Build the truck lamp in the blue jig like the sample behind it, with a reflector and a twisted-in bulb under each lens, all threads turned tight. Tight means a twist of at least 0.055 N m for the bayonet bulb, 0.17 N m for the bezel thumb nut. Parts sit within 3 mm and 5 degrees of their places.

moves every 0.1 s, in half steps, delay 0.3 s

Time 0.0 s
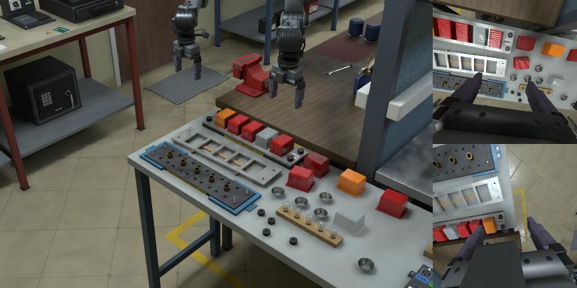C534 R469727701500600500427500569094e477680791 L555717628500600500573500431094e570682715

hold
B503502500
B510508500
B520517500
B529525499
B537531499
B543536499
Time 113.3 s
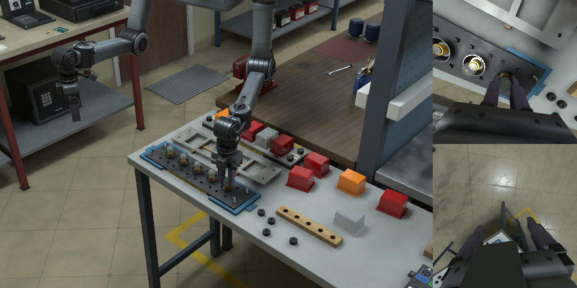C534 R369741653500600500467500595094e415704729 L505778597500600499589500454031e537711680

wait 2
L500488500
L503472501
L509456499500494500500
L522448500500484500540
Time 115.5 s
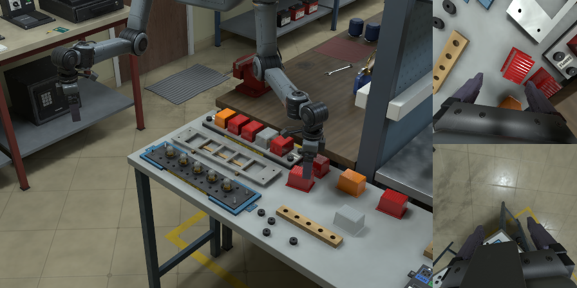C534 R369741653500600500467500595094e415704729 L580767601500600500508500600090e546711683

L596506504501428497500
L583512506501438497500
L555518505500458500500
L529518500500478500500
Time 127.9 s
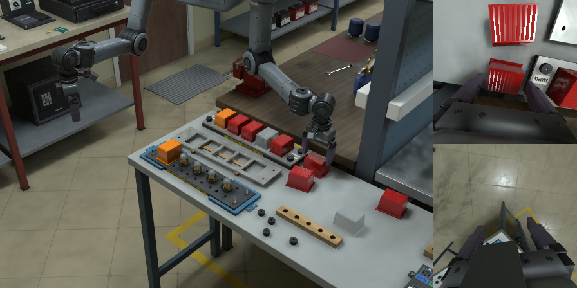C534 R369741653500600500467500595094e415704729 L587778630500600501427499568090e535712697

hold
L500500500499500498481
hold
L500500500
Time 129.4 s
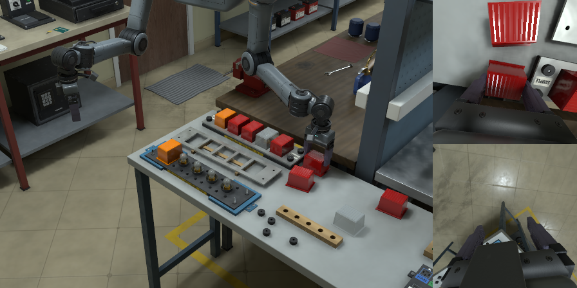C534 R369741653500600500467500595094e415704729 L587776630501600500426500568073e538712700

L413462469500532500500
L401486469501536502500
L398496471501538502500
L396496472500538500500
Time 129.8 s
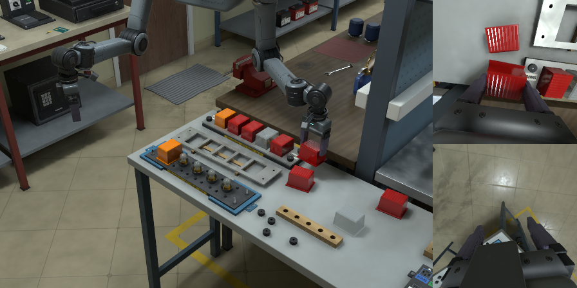C534 R369741653500600500467500595094e415704729 L578762625500600500435500576073e547711706

L398494478500538500500
L398494483500538500500
L398496486498538501500
L398496490499538503500
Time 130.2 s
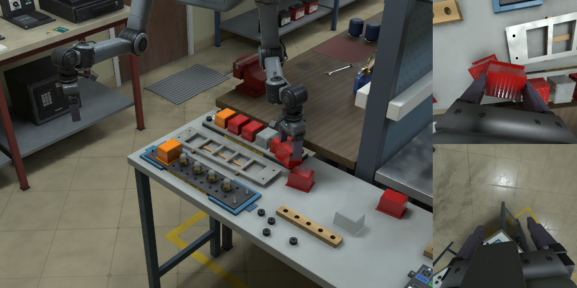C534 R369741653500600500467500595094e415704729 L555761619501600501460500592073e551710706

L399494494501538502500
L400494501500538500500
L399494506498538501500
L399496511499538503500
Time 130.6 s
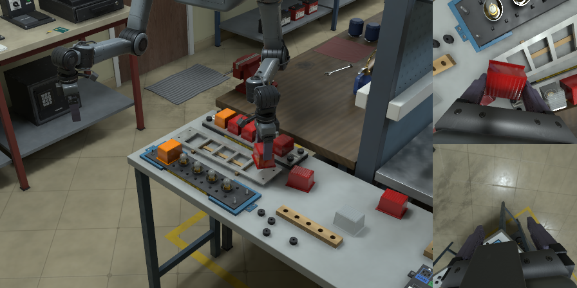C534 R369741653500600500467500595094e415704729 L532760617501600501488499599073e553711701

L399496513501538502500
L398494519500538500500
L399494525500538500500
L400496529501538502500
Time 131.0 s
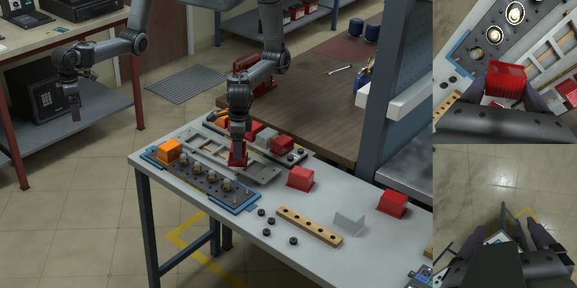C534 R369741653500600500467500595094e415704729 L510759619501600500518500598073e552711695

L400496534501538502500
L400494537501536502500
L408500538501534502500
L419506536499530503500
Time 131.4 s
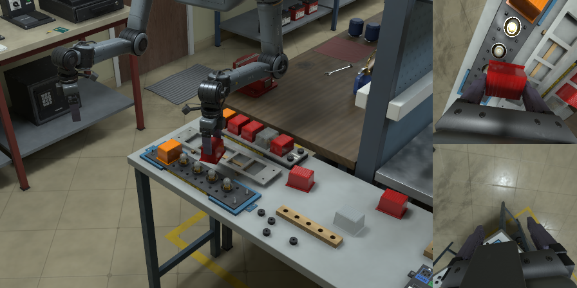C534 R369741653500600500467500595094e415704729 L487758625501600500546499589073e547712689

L446514528500520500500
L472518516500510500500
L489512505
L498504501501502502500
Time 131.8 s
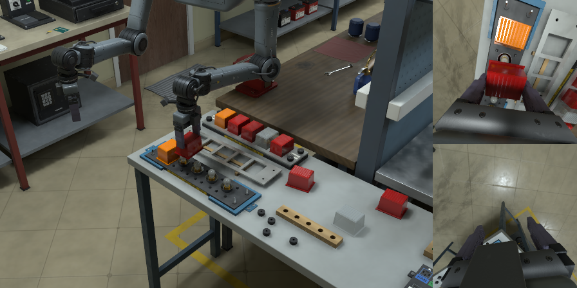C534 R369741653500600500467500595094e415704729 L468759633501600500566500575073e539712686

hold
hold
L499512498
L499526498
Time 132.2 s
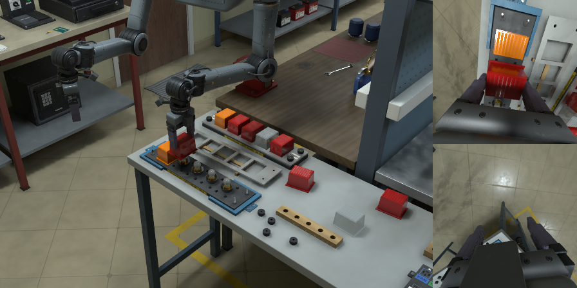C534 R369741653500600500467500595094e415704729 L466761634500600500568499573073e538712686

L500532500
L500532500500502500500
L500540500
L500546500
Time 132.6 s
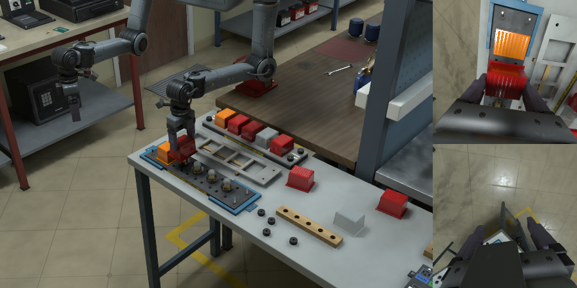C534 R369741653500600500467500595094e415704729 L466765634500600501568499573073e537712688

L500538500
L500526500
L500512500
hold
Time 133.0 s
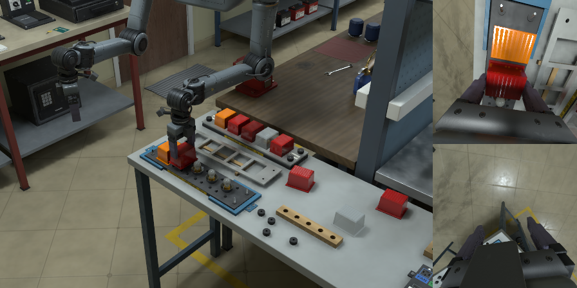C534 R369741653500600500467500595094e415704729 L466774634500600501569499572073e535712690

L500500500500500500497
hold
hold
hold
hold
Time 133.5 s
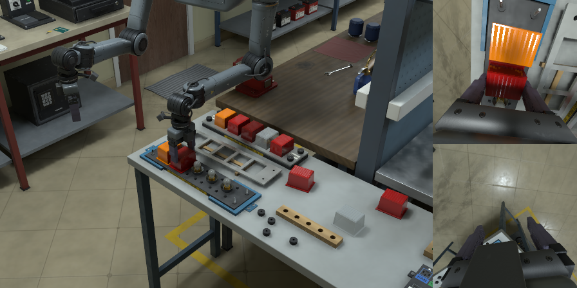C534 R369741653500600500467500595094e415704729 L466776634500600500569500572073e535712690

hold
L500500500500500500511
hold
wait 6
L500488500
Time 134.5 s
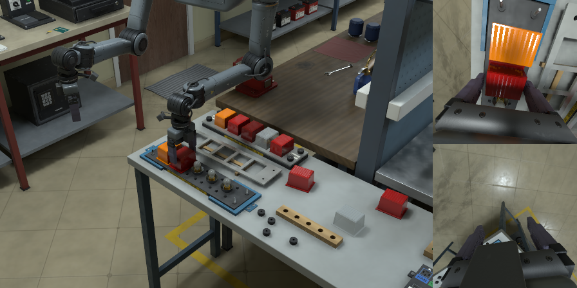C534 R369741653500600500467500595094e415704729 L466776634500600500569499572084e535712690

L502472499
L508456495500496500500
L521448489500488500506
L551462472500472500500
L580484458500458500500
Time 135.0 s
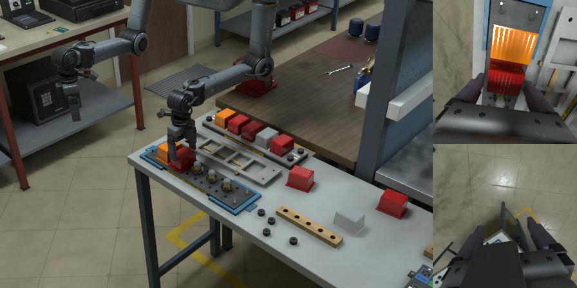C534 R369741653500600500467500595094e415704729 L467770633500600500568500573084e537712689

L594496453500452500500
L598500456500450500500
L599502457499448498500
L601504461501448497500
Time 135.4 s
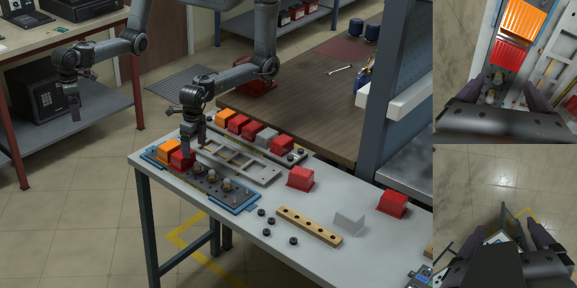C534 R369741653500600500467500595094e415704729 L482765625500600500545500589090e543712690

L603502464500448500500e510498520
L602502467500448500500e506498520
L604504473499448498500
L603502476499448498500
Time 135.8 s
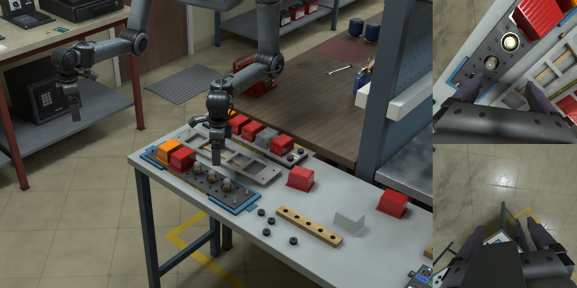C534 R369741653500600500467500595094e415704729 L504765616500600500506500600090e546712694

L606502479499448498500
L605502482502448499500
L607502488502448499500
L606502491499448498500
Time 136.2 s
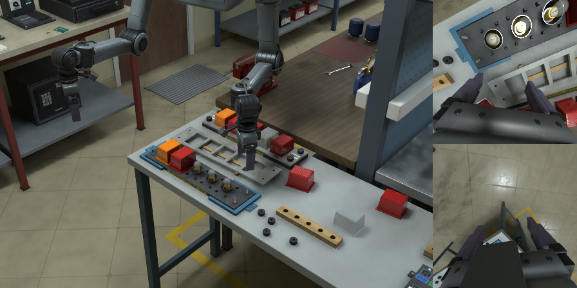C534 R369741653500600500467500595094e415704729 L528766611500600500466500594090e547712696

L607502495499450498500
L606504498500450500500
L597508499500454500500
L582514501501462497500
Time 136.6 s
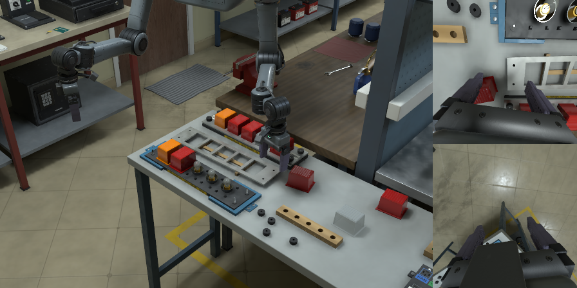C534 R369741653500600500467500595094e415704729 L551767609499600500433499574090e546712695

L554518503501476497500
L530520502499486498500
L510514501
hold
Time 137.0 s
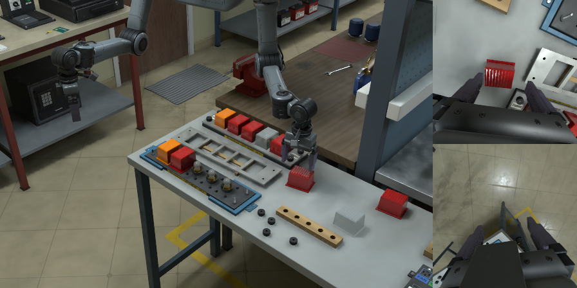C534 R369741653500600500467500595094e415704729 L569769609499600501414499552090e545712691

hold
hold
L500508500
L500520500
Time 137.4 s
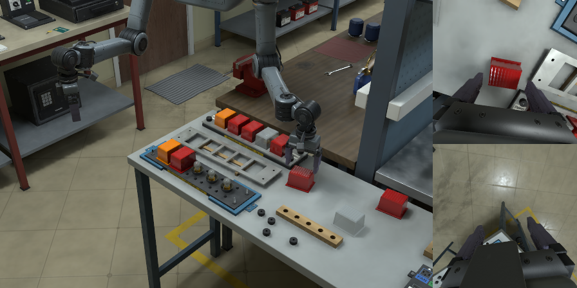C534 R369741653500600500467500595094e415704729 L570771609500600500413500549090e544712690

L500530500
L501534502
L500530500
L500524500
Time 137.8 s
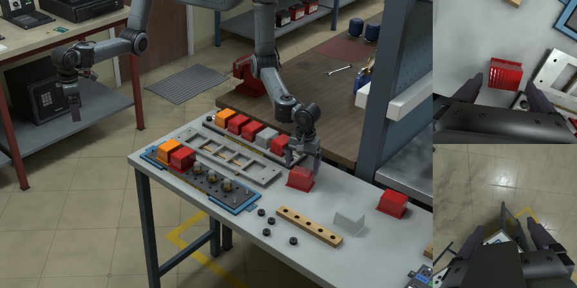C534 R369741653500600500467500595094e415704729 L571775609500600500413500550090e540712689

L500512500500500500500
hold
hold
L500500500500500500481
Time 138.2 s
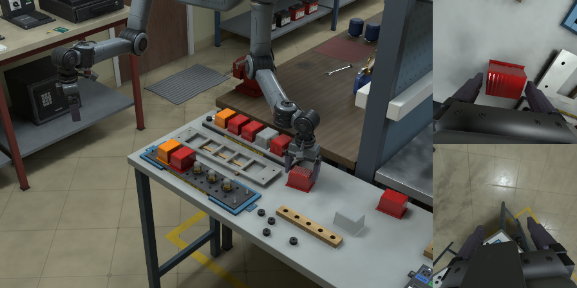C534 R369741653500600500467500595094e415704729 L571780609500600500413500550090e536712687

hold
hold
hold
hold
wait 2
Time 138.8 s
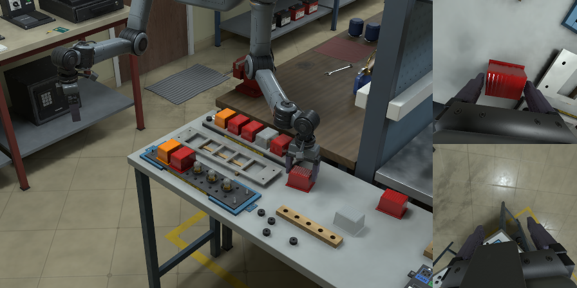C534 R369741653500600500467500595094e415704729 L571780610500600500413500550074e536712687

hold
L500488500
L496474498500502500500
L481460493500512500500
L458450491500524500500
L431456490500538500500
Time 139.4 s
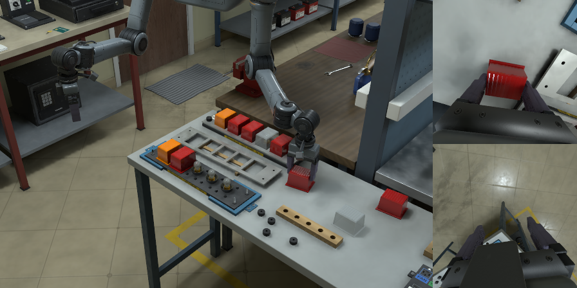C534 R369741653500600500467500595094e415704729 L570778609500600500413500550074e538712688

L411470488500548500500
L400474489501552502500
L399474492501554502500
L401474495500556500500
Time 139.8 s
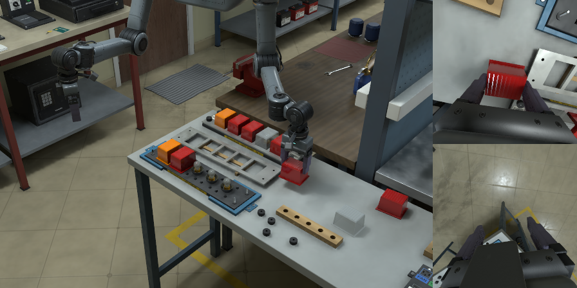C534 R369741653500600500467500595094e415704729 L559769607500600500427500568074e546712692

L402476499500556500500
L401476505501556502500
L400478508499556503500
L399482513499556503500e486502497
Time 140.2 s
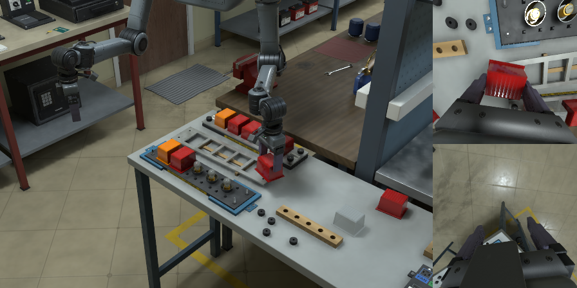C534 R369741653500600500467500595094e415704729 L537763606501600500461500592074e549711692

L400488519500556500500e483502496
L401492524500558500500e484502494
L403494527501558502500e482500490
L402494533501556502500
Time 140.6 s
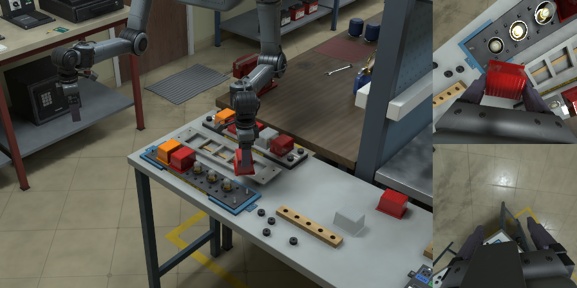C534 R369741653500600500467500595094e415704729 L515759609501600500503500600074e548712690

L406496535501554502500
L418502535501548502500
L430508531500540500500
L455514522500526500500
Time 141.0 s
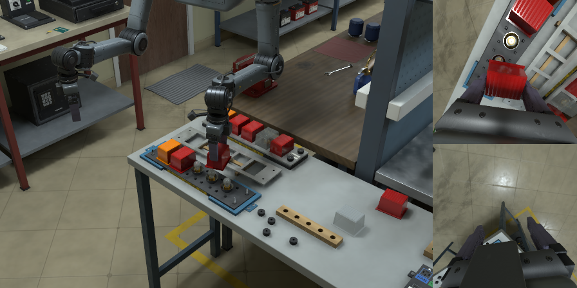C534 R369741653500600500467500595094e415704729 L493758615501600500546499589074e544712687

L477516513499514503500
L492510505
hold
L499500498500500500500
